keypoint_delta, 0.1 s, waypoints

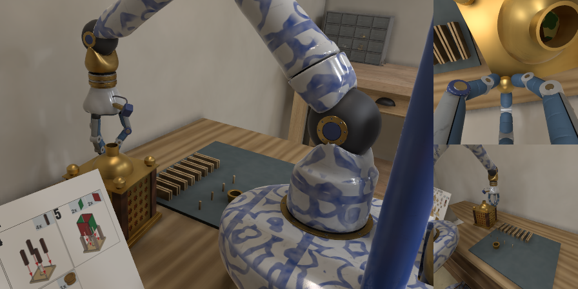R -235 376 835, 1 100 0, -96 1 -29, 19, tips 0 -17 147, 15 9 146, -14 10 146. Base. Camera 542, 2 39 92, 100 -6 0

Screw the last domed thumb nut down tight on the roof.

R501499499484500477514499522t500514493i485491492m515489491 B500501500
